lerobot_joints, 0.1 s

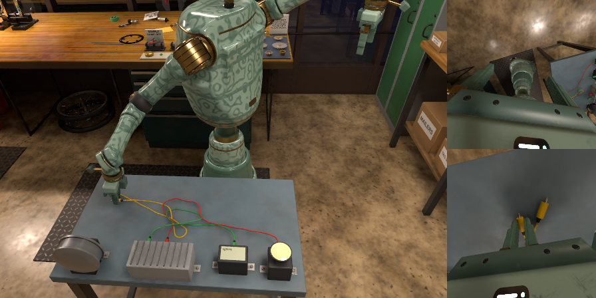R joints -45 10 69 96 71 -99 114, -95 -607 15, -9 -9 -99, -55 83 -3, 13. L joints 126 20 -106 70 161 -120 88, 511 133 477, 0 0 -100, 0 -100 0, 110. Torso joints 436. Base. Camera 723 -1021 937, -45 61 -65, 83 56 -4
{"right_j1.pos": -45.5, "right_j2.pos": 9.9, "right_j3.pos": 68.9, "right_j4.pos": 96.1, "right_j5.pos": 71.3, "right_j6.pos": -98.8, "right_j7.pos": 113.7, "right_grip.pos": 11, "left_j1.pos": 126.3, "left_j2.pos": 20.3, "left_j3.pos": -106.0, "left_j4.pos": 69.7, "left_j5.pos": 161.0, "left_j6.pos": -120.2, "left_j7.pos": 88.0, "left_grip.pos": 100, "t1.pos": 435.6, "forward.pos": 0.0, "left.pos": 0.0, "turn_left.pos": 0.0}

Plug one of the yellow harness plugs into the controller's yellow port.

{"right_j1.pos": -46.0, "right_j2.pos": 10.0, "right_j3.pos": 69.0, "right_j4.pos": 96.9, "right_j5.pos": 71.9, "right_j6.pos": -99.3, "right_j7.pos": 113.3, "right_grip.pos": 0, "left_j1.pos": 126.3, "left_j2.pos": 20.3, "left_j3.pos": -106.0, "left_j4.pos": 69.7, "left_j5.pos": 161.0, "left_j6.pos": -120.2, "left_j7.pos": 88.0, "left_grip.pos": 100, "t1.pos": 435.6, "forward.pos": 0.1, "left.pos": -0.2, "turn_left.pos": 0.0}
